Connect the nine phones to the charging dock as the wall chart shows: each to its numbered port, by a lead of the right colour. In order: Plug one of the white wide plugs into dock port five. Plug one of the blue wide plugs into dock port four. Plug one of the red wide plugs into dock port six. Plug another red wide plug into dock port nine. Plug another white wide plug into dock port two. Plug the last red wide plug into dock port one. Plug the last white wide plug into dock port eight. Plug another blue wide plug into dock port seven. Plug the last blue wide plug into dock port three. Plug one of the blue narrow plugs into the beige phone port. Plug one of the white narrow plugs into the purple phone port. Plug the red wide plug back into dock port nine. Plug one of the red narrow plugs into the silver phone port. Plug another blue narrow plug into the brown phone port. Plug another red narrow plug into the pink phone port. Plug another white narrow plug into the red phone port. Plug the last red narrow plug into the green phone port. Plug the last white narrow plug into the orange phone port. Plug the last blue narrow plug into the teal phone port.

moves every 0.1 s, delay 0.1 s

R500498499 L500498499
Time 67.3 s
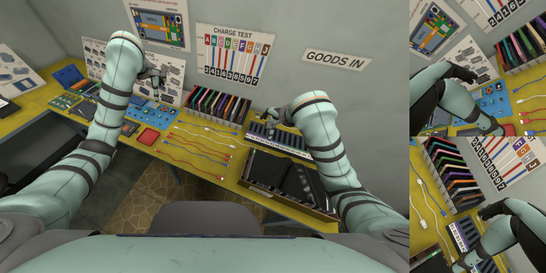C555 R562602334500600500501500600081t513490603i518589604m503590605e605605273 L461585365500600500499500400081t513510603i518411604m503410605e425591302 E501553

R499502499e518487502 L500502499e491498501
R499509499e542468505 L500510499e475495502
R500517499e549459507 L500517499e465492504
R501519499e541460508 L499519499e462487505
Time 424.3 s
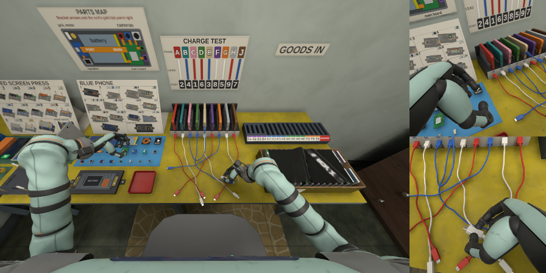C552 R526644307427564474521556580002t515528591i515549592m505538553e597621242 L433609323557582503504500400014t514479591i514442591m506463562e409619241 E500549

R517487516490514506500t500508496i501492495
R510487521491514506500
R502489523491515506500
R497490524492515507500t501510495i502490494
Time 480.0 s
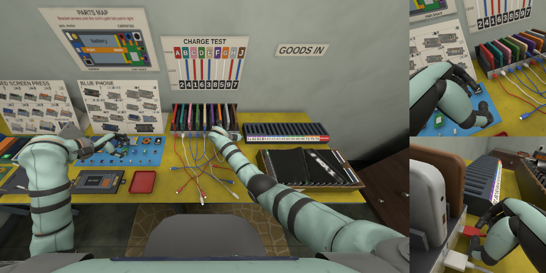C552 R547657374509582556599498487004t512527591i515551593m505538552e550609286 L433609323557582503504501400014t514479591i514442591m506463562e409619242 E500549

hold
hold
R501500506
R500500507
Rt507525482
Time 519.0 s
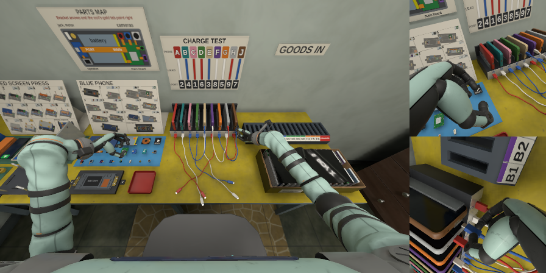C552 R544641372416499555508599514003t516527590i515548591m505538552e598610273 L433609323557582503504500400014t514479591i514442591m506463562e409619241 E500549

R500498502
R500499501
R500499502
R499499502
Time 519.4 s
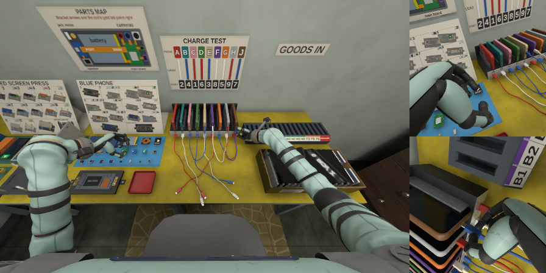C552 R544641373416500554510598514003t516527590i515548591m505538552e598609274 L433609323557582503504500400014t514479591i514442591m506463562e409619241 E500549

R498499501
R498499500t501508497m500500501
R499500500
R500501500499499499500
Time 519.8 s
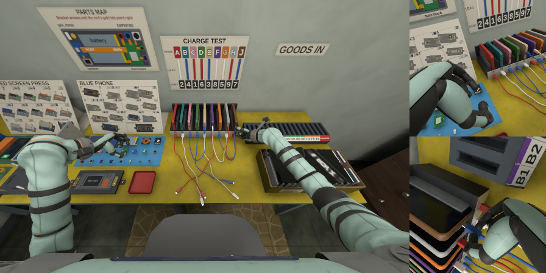C552 R543641373416500554510598514003t516527590i515548591m505538552e597609275 L433609323557582503504500400014t514479591i514442591m506463562e409619241 E500549

R501501500498498499500
R501499500494495500500t502511495i502491495
R502497500489493500500t502513494i502489493
R503495501488496499500t502514493i502488492
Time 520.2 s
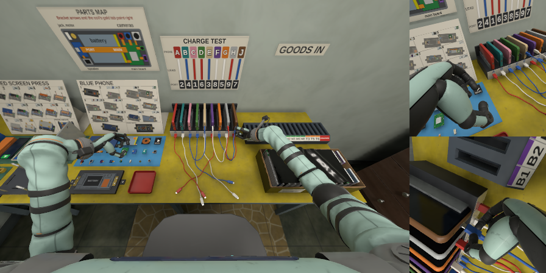C552 R544641373412506548510599506003t515527590i516548591m505538553e597606279 L433609323557582503504501400014t514479591i514442591m506463562e409619241 E500549

R502495501490501500500t502516492i502486491
R501496501495502500500t503517490i501485489
R502497501501501500500
hold
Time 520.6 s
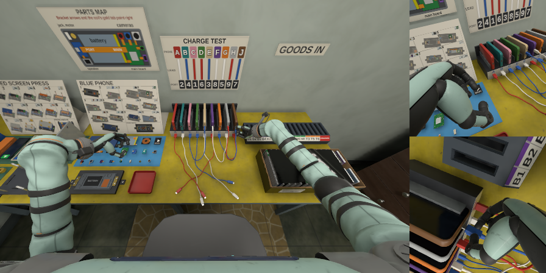C552 R544640374413510548510599498003t514528590i516548591m505538553e598604281 L433609323557582503504500400014t514479591i514442591m506463562e409619241 E500549

R501499500501500500500
hold
hold
Rt504520488i504483488
Rt504524483i505479483
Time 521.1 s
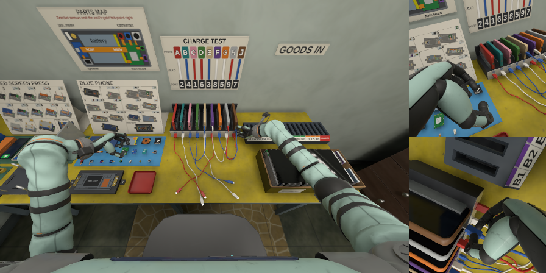C552 R544640374413509549510599499003t515528590i515548591m505538553e598604281 L433609323557582503504500400014t514479591i514442591m506463562e409619241 E500549

R501499501t505525482
R501499502499500500500t505527482i506477482
R502499503
R502499504499500499500
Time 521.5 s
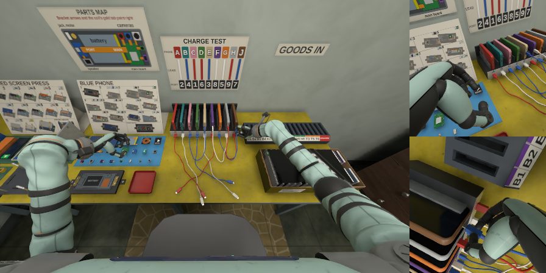C552 R544640374413510548510599499002t516528591i515547591m505538553e598604282 L433609323557582503504501400014t514479591i514442591m506463562e409619241 E500549

hold
hold
hold
R503500505
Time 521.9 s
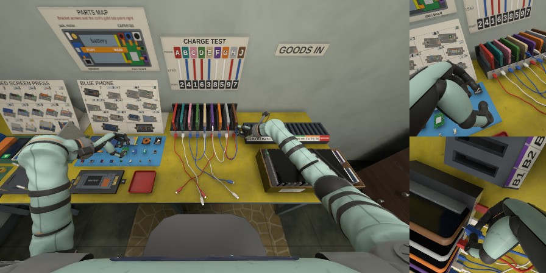C552 R545640374413511548511599498002t516528591i515547592m505538553e598604282 L433609323557582503504501400014t514479591i514442591m506463562e409620242 E500549

R504500505501500500500
hold
Rt505526480i506477480
hold
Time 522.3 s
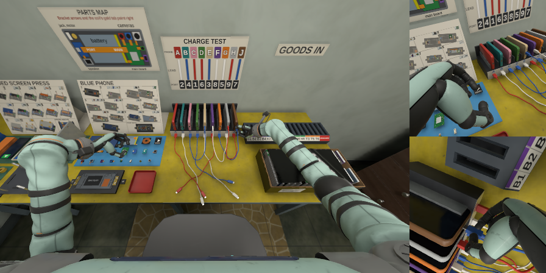C552 R545640375413510548511599499002t515528591i515547592m505538553e598604282 L433609323557582503504501400014t514479591i514442591m506463562e409620242 E500549

hold
hold
hold
hold
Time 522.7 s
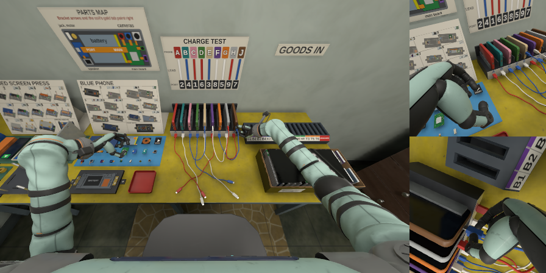C552 R545640375413510548511599499002t515528591i515547592m505538553e598604282 L433609323557582503504501400014t514479591i514442591m506463562e409620242 E500549

hold
hold
R501499499t505525481i506478481
R500499495501501500500t504523483i505480483
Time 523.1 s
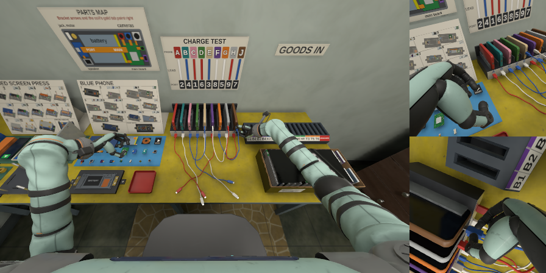C552 R545640375413510548511599499002t515528591i515547592m505538553e598604282 L433609323557582503504501400014t514479591i514442591m506463562e409619242 E500549

R500500494506504499500t504522485i505481485
R499499495511508497500t503521486i505482486
R498498496513509497500t501517490i504484489m500500499
R498498496513509497500t500511494i503488492m500500498
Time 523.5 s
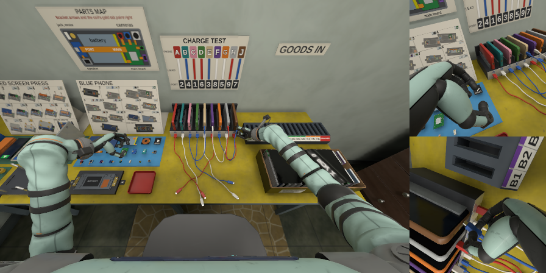C552 R545641372418507556515599509001t518529590i515547592m505538553e600607276 L433609323557582503504500400014t514479591i514442591m506463562e409619240 E500549

R499498497508506498500t499508496i502491494m500500499
hold
Rt499508497i502492495
Rm500500501
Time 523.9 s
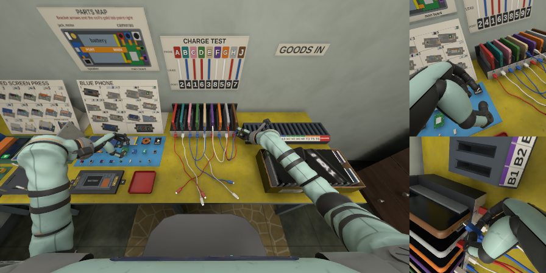C552 R545640372422504562518597517002t518528590i516548592m505538552e599610271 L433609323557582503504500400014t514479591i514442591m506463562e409619241 E500549

R500498499
hold
hold
R499499498500496500500
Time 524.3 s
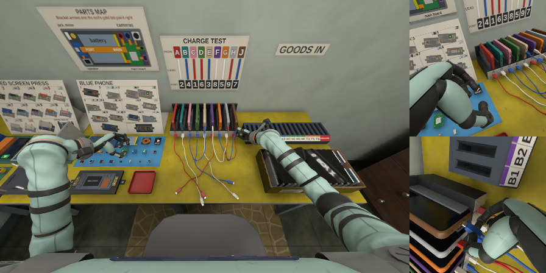C552 R545640372422504562518597517002t517528591i517548592m505538552e599610271 L433609323557582503504500400014t514479591i514442591m506463562e409619241 E500549

R499499498500490500500
R499499498500487500500
R499499498499486500500
R499499497499489500500
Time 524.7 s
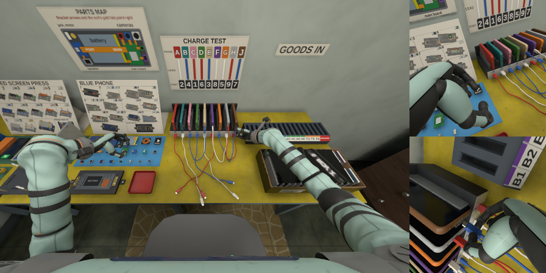C552 R544641371413504550515597519002t517528591i517548592m505538552e600608274 L433609323557582503504500400014t514479591i514442591m506463562e409619241 E500549

hold
hold
hold
hold
R499499502496503502500
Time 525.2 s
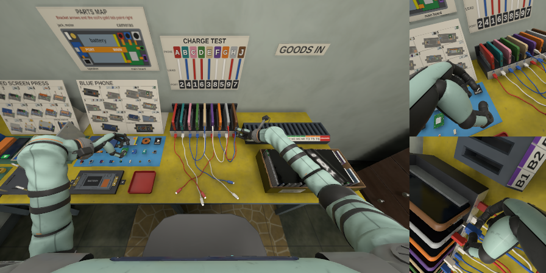C552 R543641371410504544514597519002t517528591i517548592m505538552e600607276 L433609323557582503504500400014t514479591i514442591m506463562e409619241 E500549

R499498505493506503500
R499498505494505502500
R499498504
R499499502
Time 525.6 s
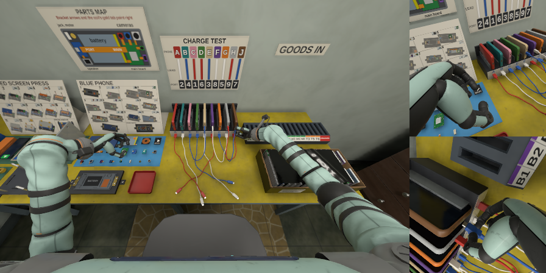C552 R543641373413505549512599511002t517528591i517548592m505538552e599606278 L433609323557582503504500400014t514479591i514442591m506463562e409619241 E500549

R498499501
R498499500
R499500500
R501501500500499500500
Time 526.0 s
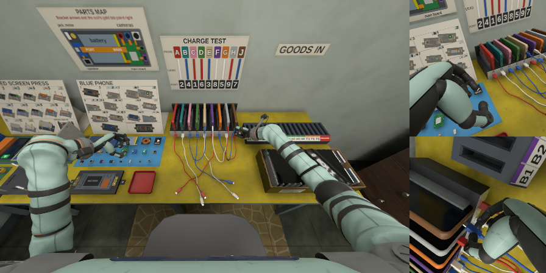C552 R542641373413505549512599511002t516528591i517547591m505538552e599606279 L433609323557582503504500400014t514479591i514442591m506463562e409619241 E500549

R501501500498498500500
R502498499493498500500
R503496499489499500500t502510496i500491495
R502495500488502500500t503512495i501489494
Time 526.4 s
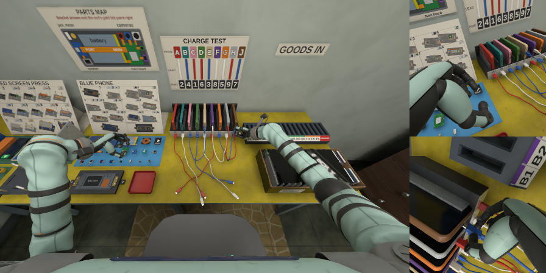C552 R543641374412507547511599507002t515528591i517547591m505538552e598604280 L433609323557582503504500400014t514479591i514442591m506463562e409619241 E500549

R501495500490505499500t503513493i502488493
R502497500496503499500t503515492i503487492
R502498501502500500500t503517491i504485491
Rt503518490i504484489
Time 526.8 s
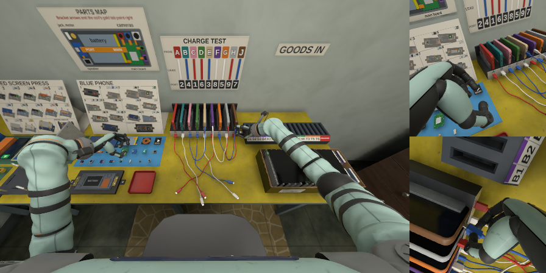C552 R543640374414514549512599493002t516528591i516547591m505538552e600601283 L433609323557582503504500400014t514479591i514442591m506463562e409619241 E500549

R502499500
hold
hold
hold
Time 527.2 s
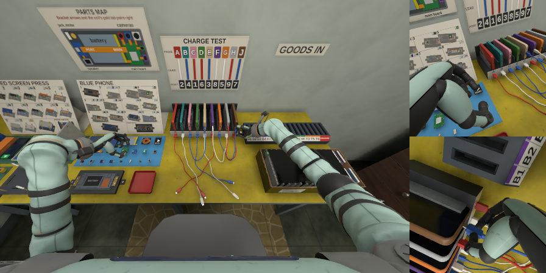C552 R544640374414513549512599496001t516529590i516547591m505538552e600602283 L433609323557582503504500400014t514479591i514442591m506463562e409619241 E500549

Rt503521487i504482486
Rt504525483i506479482
R502498501499500500500t504525482i506478481
R502498502t505525482
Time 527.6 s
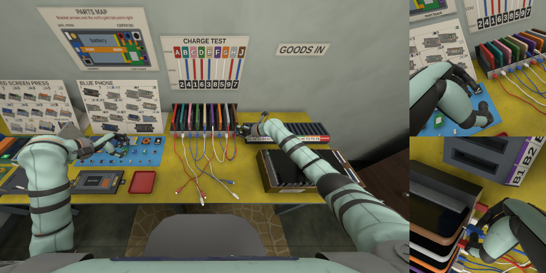C552 R544640374414513549512599495001t515529590i516547591m505538552e600602283 L433609323557582503504500400014t514479591i514442591m506463562e409619241 E500549

R503498503498500500500i506477481
hold
R503499503
hold
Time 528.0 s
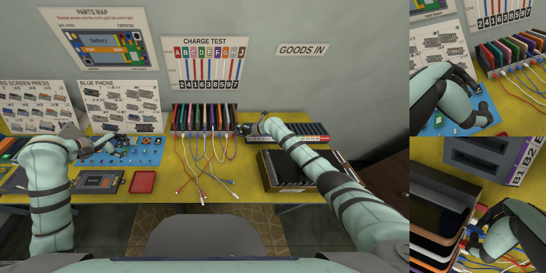C552 R544640375413514548512599493001t515530590i516547591m505538552e599601284 L433609323557582503504501400014t514479591i514442591m506463562e409619241 E500549

hold
R503499503501500500500
R503499504503500500500
hold
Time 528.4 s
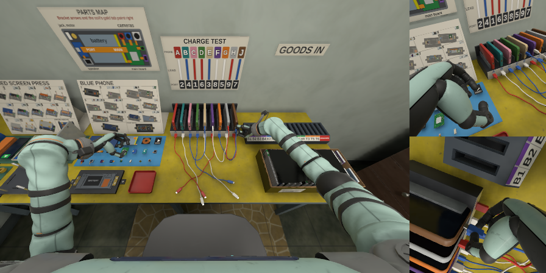C552 R544640375413513548512599494001t515530590i515547591m505538552e599601284 L433609323557582503504501400014t514479591i514442591m506463562e409619242 E500549

hold
R501498501t504519488i504481487
R500498499t501507497i501492497
Rt500499500i500499500
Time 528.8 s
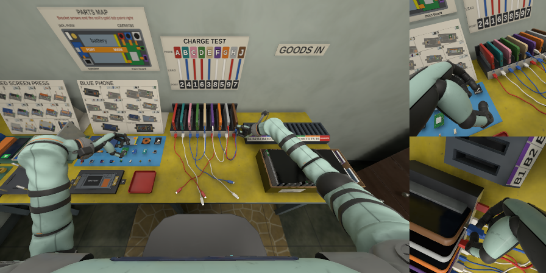C552 R544640374414513549512599496001t515529590i515547591m505538552e599601284 L433609323557582503504501400014t514479591i514442591m506463562e409619241 E500549

Ri500501500
Rt500499499i500501499
R500498499500500501500t500499499i500502499
R500498495500502504500t500495500i499506499m500499501
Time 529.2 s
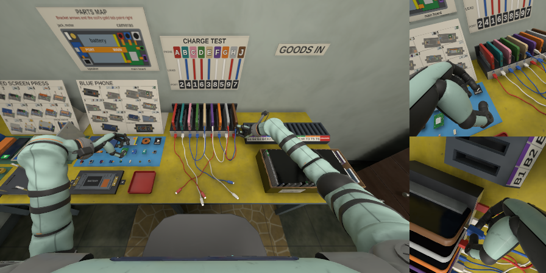C552 R544640374413512549512599496004t514527590i515550592m505538552e599601283 L433609323557582503504500400014t514479591i514442591m506463562e409619241 E500549

R501499491500505506500t500495500i499507499m500499505
R501498489500507507500i499505500m500498506
R501498489500507507500t500499500i500501500m500499506
R500498493500504505500t500501500m500500505
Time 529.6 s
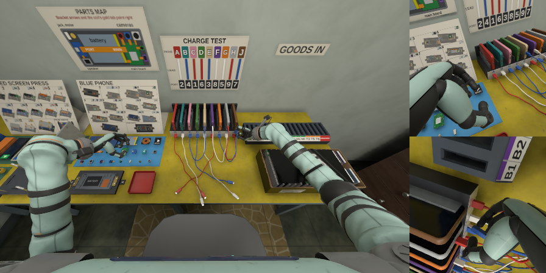C552 R544640371417505555503600495011t514522590i514556591m505537557e601604278 L433609323557582503504500400014t514479591i514442591m506463562e409619240 E500549

Rm500500504
hold
hold
hold
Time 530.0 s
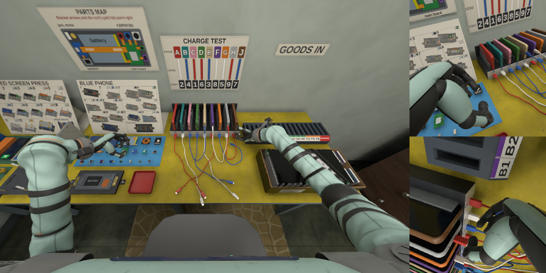C552 R544640370418503557500600495010t514523590i515555591m505536562e602605276 L433609323557582503504500400014t514479591i514442591m506463562e409619241 E500549

hold
hold
hold
R499498499
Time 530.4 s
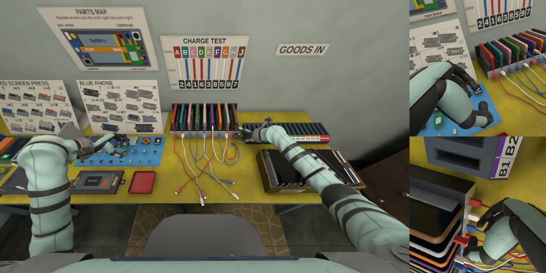C552 R544640370418503557500600495010t514523590i515555591m505536562e602605276 L433609323557582503504500400014t514479591i514442591m506463562e409619241 E500549

hold
hold
hold
R511498491t500501500i500499500
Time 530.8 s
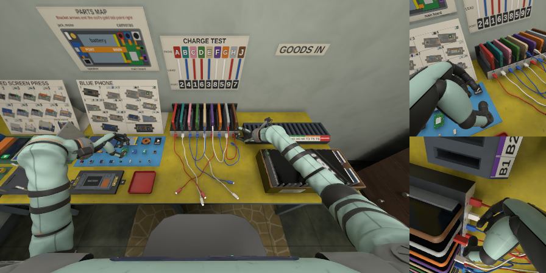C552 R544640370418503557500600495010t514523590i515555591m505536562e602605276 L433609323557582503504500400014t514479591i514442591m506463562e409619241 E500549

R521497483500500499500t501506498i501494498m500500499
R521495481500498494500t500501500i500499500m500500501
R516492483500495488500t501507498i501493498m500500499
R511491486500493485500t500499501i500502501m500500501
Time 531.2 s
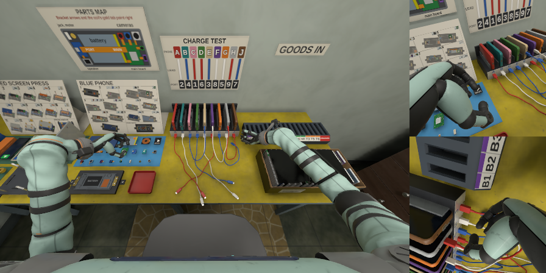C552 R552638363417511554509599495005t515527589i515552590m505536562e610602271 L433609323557582503504500400014t514479591i514442591m506463562e409619241 E500549

R508490487500493483500
R505489487500493483500e511486504
R503488487500493483500
R502488487501493482500
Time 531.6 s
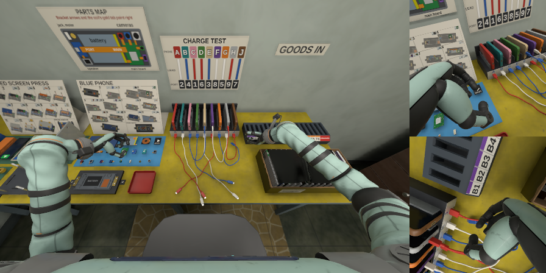C552 R554635358417529547532595497006t515526590i515554591m505536562e615597271 L433609323557582503504500400014t514479591i514442591m506463562e409619241 E500549

R502488487501493482500t500499500
R502488487501493483500
R500488487501493483500e495505501
R499490486502493483500e474538491
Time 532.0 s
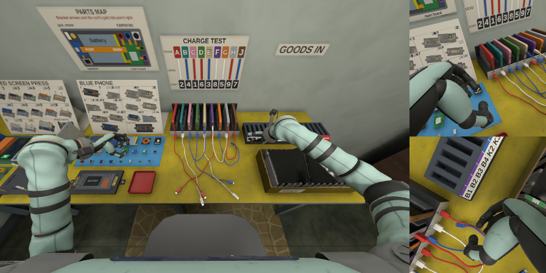C552 R555631351424553538559581504007t515525590i515554591m505536562e617592273 L433609323557582503504500400014t514479591i514442591m506463562e409619241 E500549

R500493487502493483500e463549488
R498500491502494483500e470532495
R494507496503494482500e481513504
R492511500504493482500e484508506
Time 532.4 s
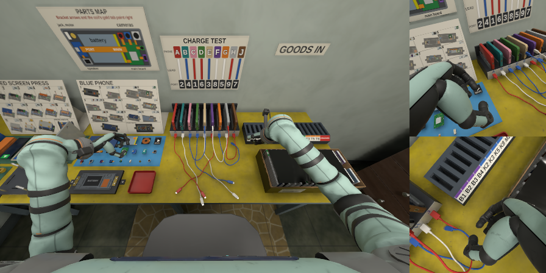C552 R555631348435568534575565512008t515525590i515554591m505536562e607605271 L433609323557582503504500400014t514479591i514442591m506463562e409619241 E500549

R493513503504493483500e479513504
R493512504504494483500e473517501
R493512504504494483500e472517499
R492512503504493483500e474515497
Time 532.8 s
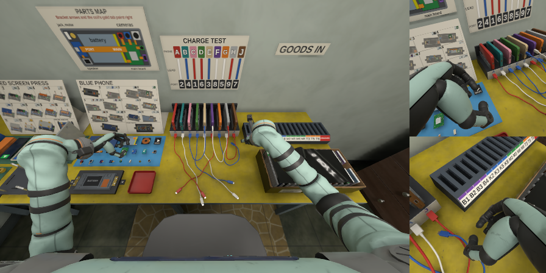C552 R553637349451581533587543524008t515525590i515554591m505536562e598610272 L433609323557582503504500400014t514479591i514442591m506463562e409619241 E500549

R492513503505493483500e477513496
R494513503506494484500e480510495
R495513502506494484500e484508495
R495514502506493484500e489506497
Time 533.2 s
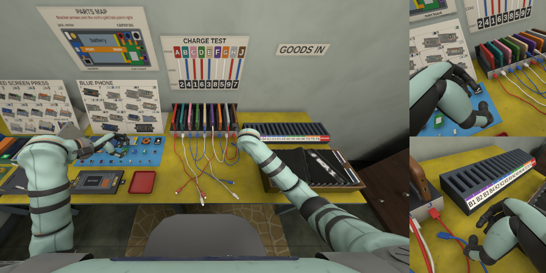C552 R550644351472589535592514537008t515525590i515554591m505536562e587617270 L433609323557582503504500400014t514479591i514442591m506463562e409619241 E500549

R495516503506494486500
R496521504504497492500
R498524504
R499520502500500500500
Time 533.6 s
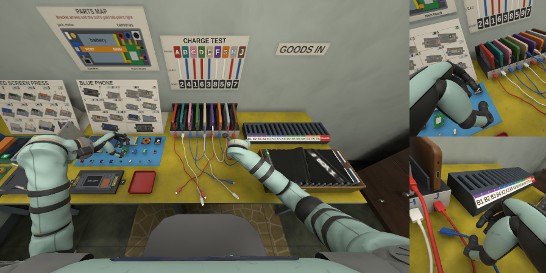C552 R548654353482590539591500542008t515525590i515554591m505536562e585617271 L433609323557582503504500400014t514479591i514442591m506463562e409619241 E500549

R500512501
R501505500
hold
R501499499
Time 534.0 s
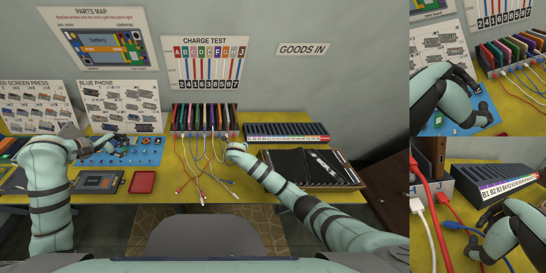C552 R548657354482591539591500542008t515525590i515554591m505536562e584617271 L433609323557582503504500400014t514479591i514442591m506463562e409619241 E500549

hold
hold
hold
hold
hold
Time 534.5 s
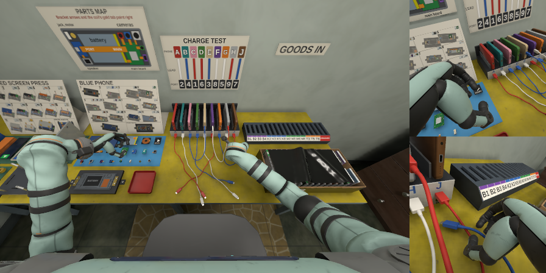C552 R548657354482591539591500542008t515525590i515554591m505536562e584617271 L433609323557582503504500400014t514479591i514442591m506463562e409619241 E500549

hold
hold
hold
hold
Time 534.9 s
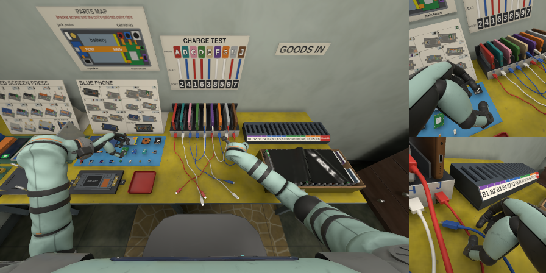C552 R548657354482591539591500542008t515525590i515554591m505536562e584617271 L433609323557582503504500400014t514479591i514442591m506463562e409619241 E500549

hold
hold
Rt500505500i500496500
hold
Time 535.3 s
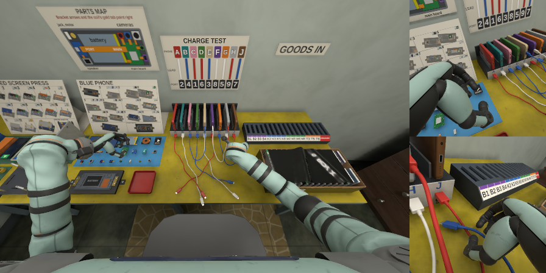C552 R548657354482591539591500542007t515526590i515553591m505536562e584617271 L433609323557582503504500400014t514479591i514442591m506463562e409619241 E500549

Ri500495500
Ri500495500
Rt500501500i500495500
Rt500502500i501495500
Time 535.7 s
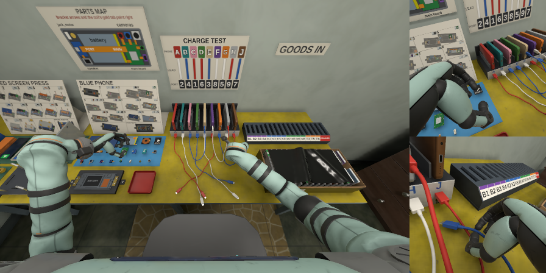C552 R548657354482591539591500542000t515530590i515548592m505536562e584617271 L433609323557582503504500400014t514479591i514442591m506463562e409619241 E500549

Rt500503500i501495500
Rt500503500i501495499
Rt500504500i501495499
Rt500504500i501495498
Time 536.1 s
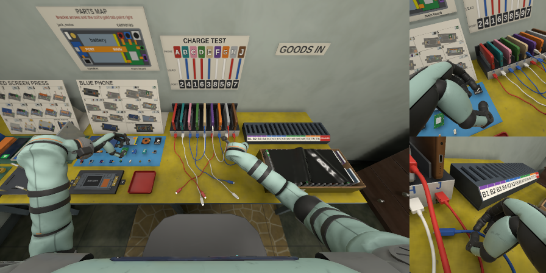C552 R548657354482591539591500542000t515531591i516544592m505536563e584617271 L433609323557582503504500400014t514479591i514442591m506463562e409619241 E500549

Rt500500499i500497499
Rt500503498i500496497m500500499
Rt500506497i500494496m500500497
Ri501494496
